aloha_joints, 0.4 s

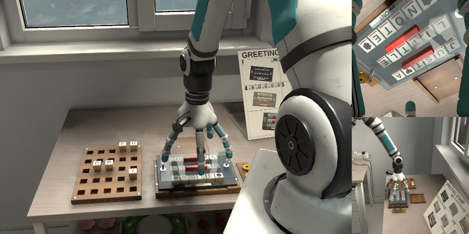R joints 50 34 117 0 29 11, 359 -351 831, 0 0 -100, 48 -87 0, 158, tips 0 -91 146, 85 -28 146, 53 73 146, -53 73 146, -86 -28 147. Torso joints 682. Base. Camera 100 367 1350, 35 -80 -48, -92 -40 -1
[0.867, 0.602, 2.036, 0.001, 0.506, 0.197, 1.00, 0.000, -0.091, 0.146, 0.085, -0.028, 0.146, 0.053, 0.073, 0.146, -0.053, 0.073, 0.146, -0.086, -0.028, 0.147, 0.682, 0.000, 0.000, 0.000]

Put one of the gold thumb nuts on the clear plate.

[0.884, 0.593, 2.056, 0.015, 0.481, 0.035, 0.90, 0.000, -0.077, 0.146, 0.075, -0.024, 0.147, 0.046, 0.064, 0.147, -0.046, 0.064, 0.147, -0.075, -0.024, 0.147, 0.682, 0.000, 0.000, 0.000]
